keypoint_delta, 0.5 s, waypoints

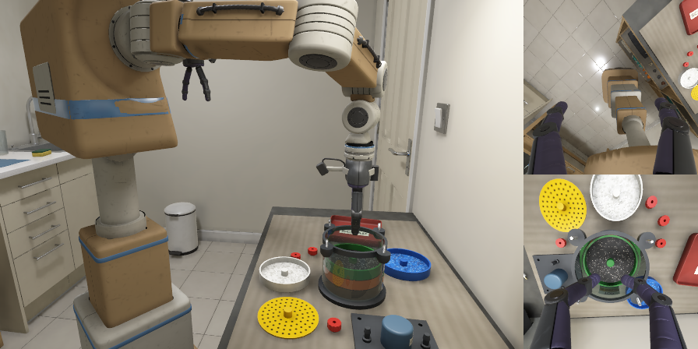R 202 292 671, 0 100 1, 25 -1 97, 30, tips 0 -24 146, 0 23 147. L -221 23 1124, 0 100 0, 67 0 -75, 126, tips 0 75 146, 0 -74 147. Base. Camera 467, 0 25 97, 100 2 0

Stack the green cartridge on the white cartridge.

R500569500501500505498500496t500500500i500500500 L500500500 B500500500
